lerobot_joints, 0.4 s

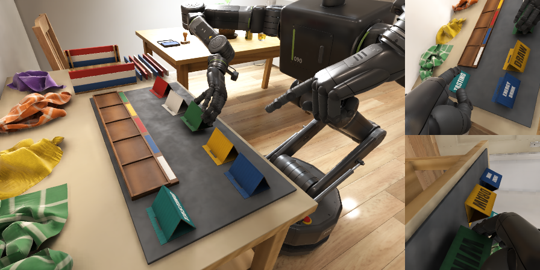R joints 105 45 -104 129 32 -43 5, 500 -42 792, 72 -1 -70, 0 100 -1, 87, tips 15 -3 124, 21 102 126, 4 98 125, -12 95 122, -28 96 106. L joints 85 71 -37 109 98 -94 -3, 463 330 949, -6 6 -100, -76 64 9, 0, tips 26 -83 87, 27 -144 97, 5 -40 64, -10 -38 58, -21 -38 54. Torso joints 135. Base. Camera 812 517 1162, -40 -71 -58, -88 48 2
{"right_j1.pos": 105.1, "right_j2.pos": 44.7, "right_j3.pos": -103.8, "right_j4.pos": 129.3, "right_j5.pos": 32.4, "right_j6.pos": -42.9, "right_j7.pos": 5.4, "right_grip.pos": 91, "right_thumb_x.pos": 14.8, "right_thumb_y.pos": -2.5, "right_thumb_z.pos": 124.3, "right_index_x.pos": 21.3, "right_index_y.pos": 101.9, "right_index_z.pos": 125.5, "right_middle_x.pos": 4.0, "right_middle_y.pos": 97.6, "right_middle_z.pos": 125.3, "right_ring_x.pos": -12.4, "right_ring_y.pos": 95.0, "right_ring_z.pos": 121.7, "right_little_x.pos": -28.1, "right_little_y.pos": 96.4, "right_little_z.pos": 106.4, "left_j1.pos": 85.1, "left_j2.pos": 70.7, "left_j3.pos": -36.7, "left_j4.pos": 108.7, "left_j5.pos": 97.5, "left_j6.pos": -93.5, "left_j7.pos": -2.7, "left_grip.pos": 0, "left_thumb_x.pos": 26.2, "left_thumb_y.pos": -83.5, "left_thumb_z.pos": 87.0, "left_index_x.pos": 26.9, "left_index_y.pos": -143.7, "left_index_z.pos": 96.8, "left_middle_x.pos": 5.4, "left_middle_y.pos": -40.3, "left_middle_z.pos": 64.2, "left_ring_x.pos": -9.9, "left_ring_y.pos": -37.9, "left_ring_z.pos": 58.3, "left_little_x.pos": -21.2, "left_little_y.pos": -37.9, "left_little_z.pos": 54.2, "t1.pos": 135.4, "forward.pos": 0.0, "left.pos": 0.0, "turn_left.pos": 0.0}

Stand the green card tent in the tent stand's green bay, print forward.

{"right_j1.pos": 111.0, "right_j2.pos": 43.6, "right_j3.pos": -107.1, "right_j4.pos": 116.7, "right_j5.pos": 44.9, "right_j6.pos": -32.2, "right_j7.pos": -5.0, "right_grip.pos": 75, "right_thumb_x.pos": 14.8, "right_thumb_y.pos": -0.3, "right_thumb_z.pos": 124.9, "right_index_x.pos": 21.0, "right_index_y.pos": 99.8, "right_index_z.pos": 126.1, "right_middle_x.pos": 4.0, "right_middle_y.pos": 97.9, "right_middle_z.pos": 125.3, "right_ring_x.pos": -12.4, "right_ring_y.pos": 94.7, "right_ring_z.pos": 121.7, "right_little_x.pos": -28.1, "right_little_y.pos": 96.6, "right_little_z.pos": 106.7, "left_j1.pos": 85.1, "left_j2.pos": 70.7, "left_j3.pos": -36.7, "left_j4.pos": 108.7, "left_j5.pos": 97.5, "left_j6.pos": -93.5, "left_j7.pos": -2.7, "left_grip.pos": 0, "left_thumb_x.pos": 26.5, "left_thumb_y.pos": -83.3, "left_thumb_z.pos": 87.0, "left_index_x.pos": 27.0, "left_index_y.pos": -143.6, "left_index_z.pos": 96.9, "left_middle_x.pos": 5.4, "left_middle_y.pos": -40.3, "left_middle_z.pos": 64.2, "left_ring_x.pos": -10.2, "left_ring_y.pos": -37.2, "left_ring_z.pos": 59.1, "left_little_x.pos": -20.9, "left_little_y.pos": -38.0, "left_little_z.pos": 54.1, "t1.pos": 135.8, "forward.pos": -0.1, "left.pos": 0.1, "turn_left.pos": 0.0}
